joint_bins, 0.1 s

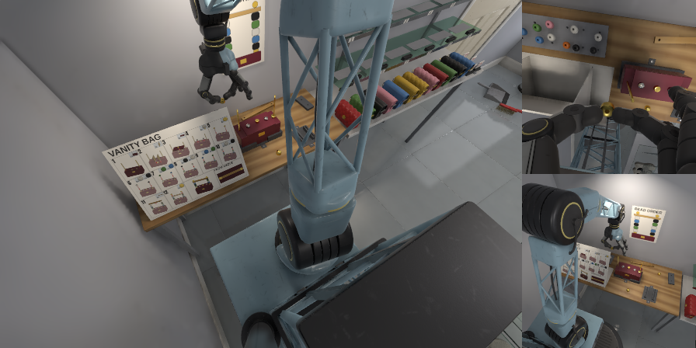R joints 13 15 11 110 1 59 82, 610 -15 274, -6 6 -100, 9 -99 -7, 11, tips 0 -20 159, 30 94 176, 0 14 161, -30 94 176. Torso joints 464. Camera -1 170 799, 44 -25 -86, -49 -87 0

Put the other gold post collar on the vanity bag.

126 127 123 130 129 126 152 0 128 128 128 128 128 128 128 128 128 128 128 128 128
